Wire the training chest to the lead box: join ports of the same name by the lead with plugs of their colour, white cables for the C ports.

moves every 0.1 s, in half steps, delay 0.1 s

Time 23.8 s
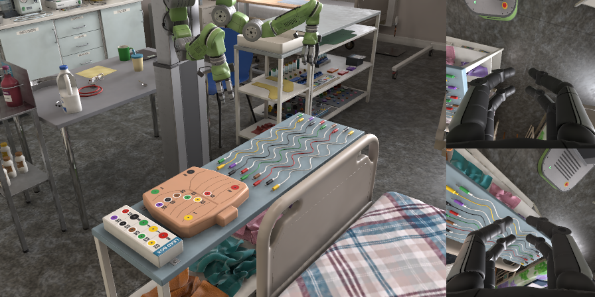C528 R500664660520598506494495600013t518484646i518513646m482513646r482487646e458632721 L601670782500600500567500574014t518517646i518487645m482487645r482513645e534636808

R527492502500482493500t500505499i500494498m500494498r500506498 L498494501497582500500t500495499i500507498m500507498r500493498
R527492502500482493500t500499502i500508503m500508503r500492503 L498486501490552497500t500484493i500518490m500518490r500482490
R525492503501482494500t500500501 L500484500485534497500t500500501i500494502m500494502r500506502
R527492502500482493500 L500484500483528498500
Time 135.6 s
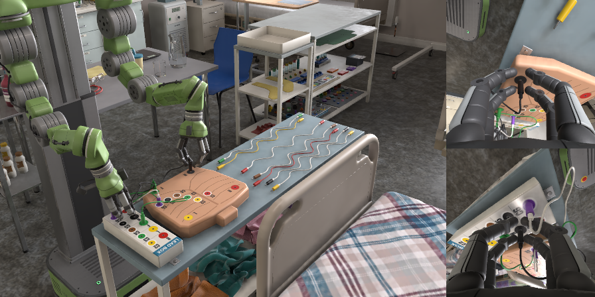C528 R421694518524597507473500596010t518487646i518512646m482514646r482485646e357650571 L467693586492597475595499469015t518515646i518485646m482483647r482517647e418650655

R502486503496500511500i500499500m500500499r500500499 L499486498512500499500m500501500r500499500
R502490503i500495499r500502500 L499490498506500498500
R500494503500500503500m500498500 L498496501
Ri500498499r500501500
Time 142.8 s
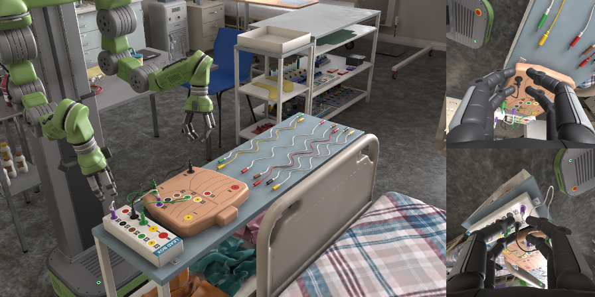C528 R409675517522597506470501595017t518484646i518517647m482517647r482483647e354642572 L473675601493597478595500469017t518516647i518484646m482483647r482517647e420641658

R420480508504492489500 L539482581491500504500
R422482507504492489500 L538482579490500503500
R429484506506494491500 L532484571491500502500
R442486506504494492500 L525486559494500502500
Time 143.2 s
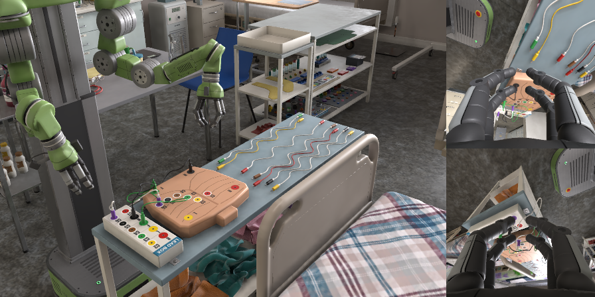C528 R392671519530595510465501594017t518484646i518517647m482517647r482483647e343641576 L482671618490595470595500469017t518516647i518484646m482483647r482517647e421639665

R468492504e484482509 L514492535497500502500e506494508
R490498503 Le508506501
hold
hold
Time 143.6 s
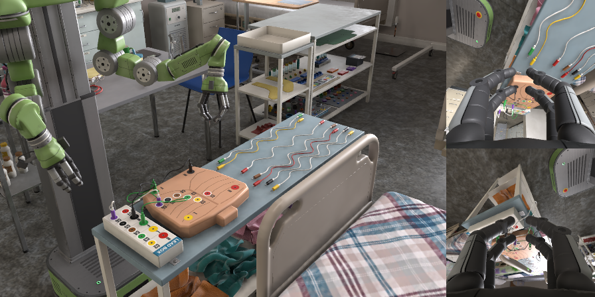C528 R386669520532594512463501593017t518484646i518517647m482517647r482483647e339638579 L485670624489594468595500469017t518516647i518484646m482483647r482517647e423638668

L498498501
hold
R497500502
L497500502
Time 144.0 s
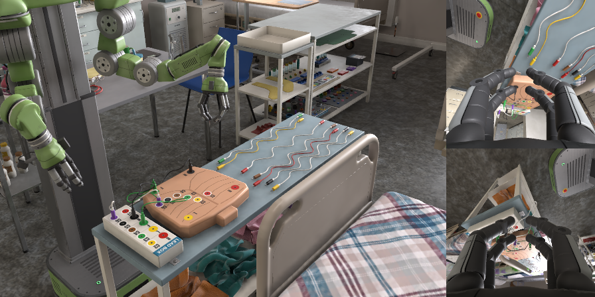C528 R386669520532594512463501593017t518484646i518517647m482517647r482483647e339638579 L485669624489594468595500469017t518516647i518484646m482483647r482517647e423638668

R498502501
hold
hold
hold
B501502500
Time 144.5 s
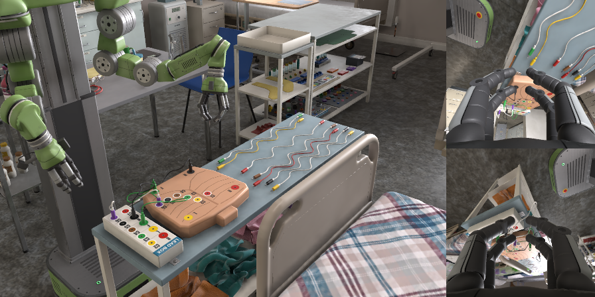C528 R386670520532594512463500593017t518484646i518517647m482517647r482483647e339639579 L484670624489594468595500469017t518516647i518484646m482483647r482517647e423638668

B503507500
B506514500
B510522500
B513529500
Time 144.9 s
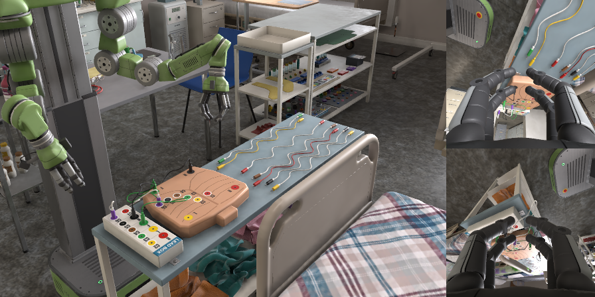C528 R389670521532594513463500593017t518484646i518517647m482517647r482483647e345639581 L488669626490594468595500469017t518516647i518484646m482483647r482517647e429638670

B516536500
B518542501
R500498503 B521547501
B523552500
